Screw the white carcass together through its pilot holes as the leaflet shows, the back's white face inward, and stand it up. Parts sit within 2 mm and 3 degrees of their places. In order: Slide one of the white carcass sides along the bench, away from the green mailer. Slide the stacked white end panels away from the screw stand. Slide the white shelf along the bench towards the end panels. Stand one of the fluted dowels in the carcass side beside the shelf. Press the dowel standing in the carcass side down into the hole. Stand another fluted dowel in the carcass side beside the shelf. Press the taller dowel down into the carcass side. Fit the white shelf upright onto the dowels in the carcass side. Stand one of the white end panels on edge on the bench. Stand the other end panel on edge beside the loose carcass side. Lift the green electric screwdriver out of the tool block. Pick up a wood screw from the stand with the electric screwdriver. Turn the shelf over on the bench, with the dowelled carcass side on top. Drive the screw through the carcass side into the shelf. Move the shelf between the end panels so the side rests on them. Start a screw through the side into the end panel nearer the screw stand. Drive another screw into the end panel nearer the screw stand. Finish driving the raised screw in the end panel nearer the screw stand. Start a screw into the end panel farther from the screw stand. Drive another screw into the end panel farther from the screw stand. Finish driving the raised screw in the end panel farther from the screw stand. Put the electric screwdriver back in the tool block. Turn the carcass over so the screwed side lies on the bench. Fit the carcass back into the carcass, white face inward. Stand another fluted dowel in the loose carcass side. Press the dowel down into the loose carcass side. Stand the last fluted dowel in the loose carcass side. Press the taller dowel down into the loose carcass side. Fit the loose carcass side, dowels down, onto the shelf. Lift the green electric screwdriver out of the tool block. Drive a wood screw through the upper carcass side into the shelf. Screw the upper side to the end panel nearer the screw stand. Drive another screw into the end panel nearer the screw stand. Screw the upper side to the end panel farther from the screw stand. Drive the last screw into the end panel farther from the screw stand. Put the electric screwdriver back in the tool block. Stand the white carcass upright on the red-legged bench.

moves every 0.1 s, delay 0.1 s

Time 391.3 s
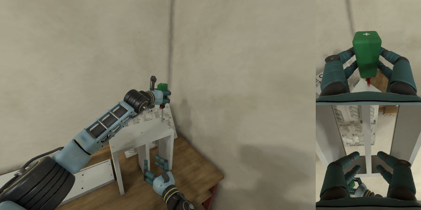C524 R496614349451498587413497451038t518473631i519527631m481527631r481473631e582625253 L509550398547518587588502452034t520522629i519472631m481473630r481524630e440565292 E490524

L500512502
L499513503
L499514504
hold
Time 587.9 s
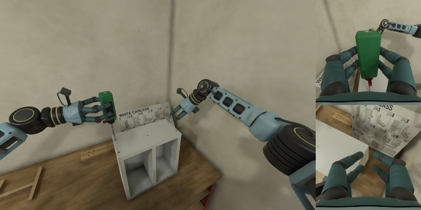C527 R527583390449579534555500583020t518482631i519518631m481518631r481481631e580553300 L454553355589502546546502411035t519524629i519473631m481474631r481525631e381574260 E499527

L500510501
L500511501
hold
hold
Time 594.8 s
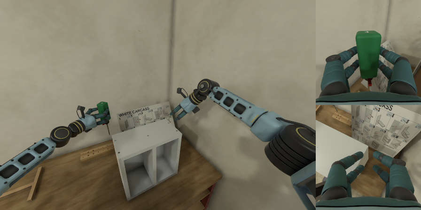C527 R527583389449579534555500583020t518482631i519518631m481518631r481481631e582552299 L428585396539502592592503461034t519524629i519473631m481474631r481525631e391585269 E499527

L488556522499493500500
L493547514
L497535507
L500523503
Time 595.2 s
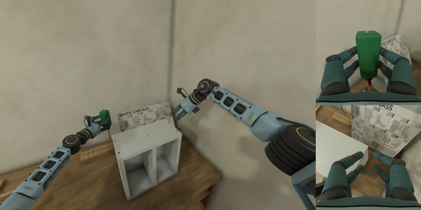C527 R527583389449579534555500583020t518482631i519518631m481518631r481481631e582552298 L423603405530503595595503470034t519524629i519473631m481474631r481525631e407600275 E499527

L501514500
L501507499
hold
hold
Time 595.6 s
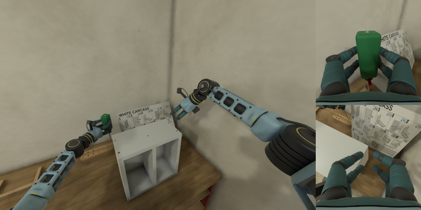C527 R527583389449579534555500583020t518482631i519518631m481518631r481481631e582552298 L423610406530503595595503470034t519524629i519473631m481474631r481525631e412603276 E499527

hold
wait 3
L500497497
hold
hold
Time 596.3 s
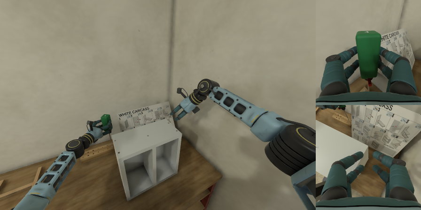C527 R527583389449579534555500583020t518482631i519518631m481518631r481481631e582552298 L423610406529503596596503470034t519524629i519473631m481474631r481525631e413603277 E499527

hold
hold
L502502498
L502506497
L502511497
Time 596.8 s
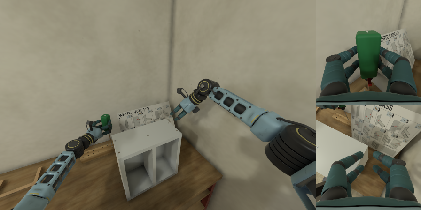C527 R527583389449579534555500583020t518482631i519518631m481518631r481481631e582552298 L422610406529503596596503470034t519524629i519473631m481474631r481525631e412603276 E499527

L501513497
L501513497
L501512498
L501509498
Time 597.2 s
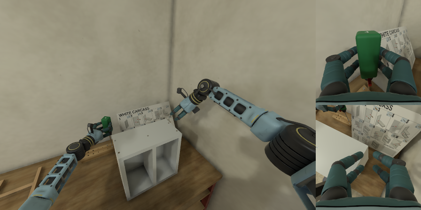C527 R527583389449579534555500583020t518482631i519518631m481518631r481481631e582552298 L423614406530503595595503470034t519524629i519473631m481474631r481525631e415604277 E499527

L500506498
hold
L500501497
L500500496
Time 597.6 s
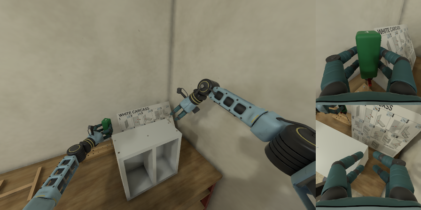C527 R527583389449579534555500583020t518482631i519518631m481518631r481481631e582552298 L422617406529503596595502470034t519524629i519473631m481474631r481525631e417605277 E499527

L501499496
L502499496
L503499497
L503500498
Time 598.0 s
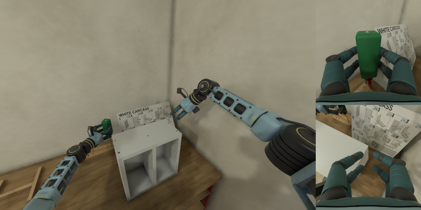C527 R527583389449579534555500583020t518482631i519518631m481518631r481481631e582553298 L422618405529503596596503470034t519524629i519473631m481474631r481525631e417606277 E499527

L503500499
L502500500
L501500500
L500501500
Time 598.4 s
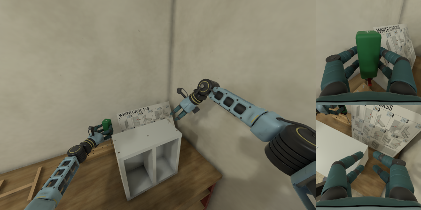C527 R527583389449579534555500583020t518482631i519518631m481518631r481481631e582553299 L423618405529503596596503470034t519524629i519473631m481474631r481525631e417606277 E499527

L499501499
L499502498
hold
L500503498
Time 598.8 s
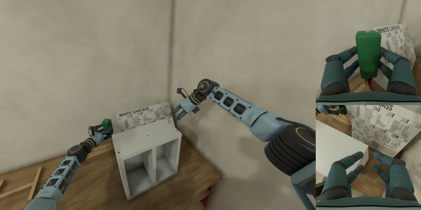C527 R527583389449579534555500583020t518482631i519518631m481518631r481481631e581553299 L423618406530503595595503470034t519524629i519473631m481474631r481525631e418605278 E499527

L500502498
L500497498
L500492498
L500486498
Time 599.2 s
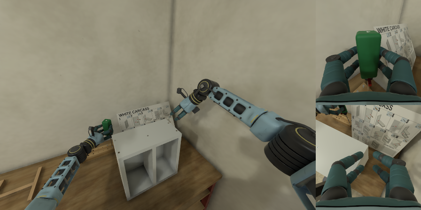C527 R527583389449579534555500583020t518482631i519518631m481518631r481481631e581553299 L423618406530503596595503470034t519524629i519473631m481474631r481525631e418606278 E499527

L500479498
L501473497e483490499
L501470497500501500500e482487500
L501471497e482486501
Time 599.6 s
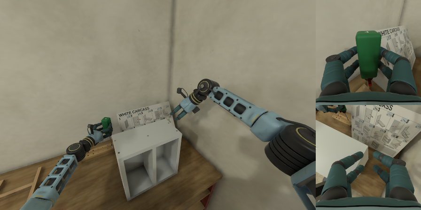C527 R527583389449579534555500583020t518482631i519518631m481518631r481481631e582552298 L423614405529503596596502471034t519524629i519473631m481474631r481525631e414605276 E499527

L501473498
L501478498
L501482498
hold
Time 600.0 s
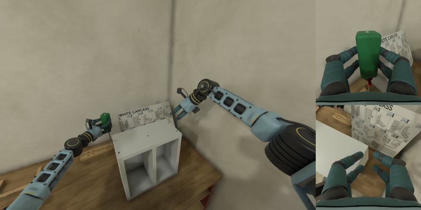C527 R527583389449579534555500583020t518482631i519518631m481518631r481481631e582553298 L423606405530503595595502470034t519524629i519473631m481474631r481525631e408601276 E499527

hold
L501496498
hold
hold
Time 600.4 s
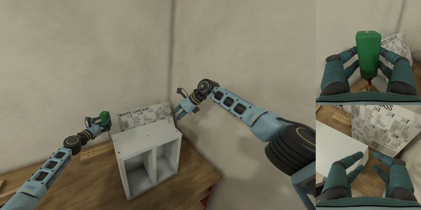C527 R527583389449579534555500583020t518482631i519518631m481518631r481481631e582553298 L423604405530503595595502470034t519524629i519473631m481474631r481525631e407599275 E499527

hold
L501489493500502500500
L501480487500505500500
L501467479500509500500
L502458471500512500500
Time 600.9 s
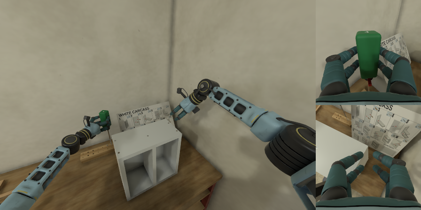C527 R527583389449579534555500583020t518482631i519518631m481518631r481481631e582552298 L423601404533503594594502467034t519524629i519473631m481474631r481525631e405598274 E499527

L503447462500516500500
L506440455500519500500
L509435449500522500500e468473478
L513433445500523500500
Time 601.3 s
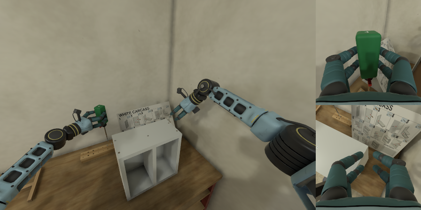C527 R527583389449579534555500583020t518482631i519518631m481518631r481481631e582553298 L424585393548504588588502452034t519524629i519473631m481474631r481525631e395593268 E499527

L516434442501523500500
L520436440501524500500
L525439439501524500500
L530441439501524500500
